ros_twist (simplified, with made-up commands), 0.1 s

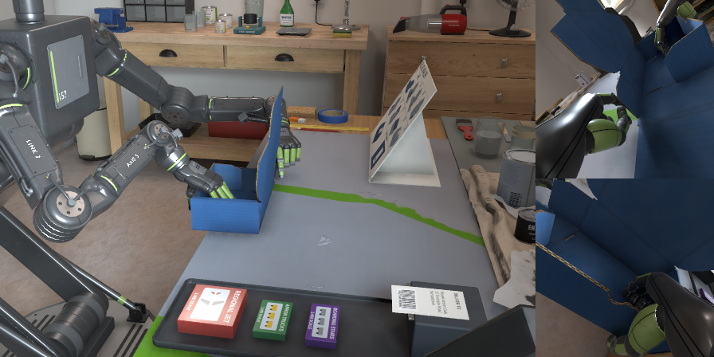R 434 -37 733, 9 1 -100, 100 2 9, 62, tips 15 9 124, 21 88 125, 4 84 124, -12 80 121, -28 82 110. L 563 229 731, 10 -36 -93, -36 86 -37, 0, tips 33 -78 95, 28 -110 121, 6 -40 64, -10 -37 59, -22 -37 55. Base. Camera 767 -1213 1324, -15 91 -38, 99 17 0

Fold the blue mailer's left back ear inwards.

right_twist: {linear: {x: 0.000, y: 0.003, z: 0.000}, angular: {x: 0.00, y: 0.00, z: 0.00}}
right_gripper: {position: 0.061}
right_thumb: {thumb_x: 0.000, thumb_y: 0.000, thumb_z: 0.000}
right_index: {index_x: 0.000, index_y: 0.000, index_z: 0.000}
right_middle: {middle_x: 0.000, middle_y: 0.000, middle_z: 0.000}
right_ring: {ring_x: 0.000, ring_y: 0.000, ring_z: 0.000}
right_little: {little_x: 0.000, little_y: 0.000, little_z: 0.000}
left_twist: {linear: {x: -0.136, y: -0.017, z: -0.010}, angular: {x: -0.09, y: 0.17, z: -0.14}}
left_gripper: {position: 0.000}
left_thumb: {thumb_x: 0.000, thumb_y: 0.000, thumb_z: 0.000}
left_index: {index_x: 0.000, index_y: 0.000, index_z: 0.000}
left_middle: {middle_x: 0.000, middle_y: 0.000, middle_z: 0.000}
left_ring: {ring_x: 0.000, ring_y: 0.000, ring_z: 0.000}
left_little: {little_x: 0.000, little_y: 0.000, little_z: 0.000}
cmd_vel: {linear: {x: 0.000, y: 0.000}, angular: {z: 0.00}}
